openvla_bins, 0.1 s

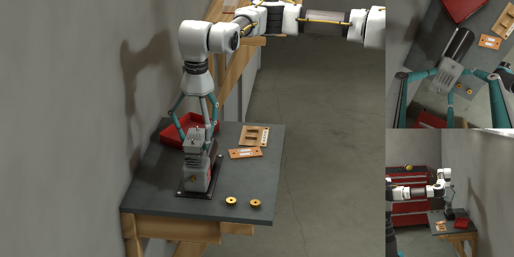R 17 30 1705, 4 87 50, 98 6 -18, 62, tips 0 -40 199, 30 20 199, -30 20 199. Base. Camera 1832, -4 -87 -50

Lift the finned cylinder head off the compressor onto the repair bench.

128 124 125 128 128 128 63 128 130 128 127 127 128 130 127 128 128 128 128
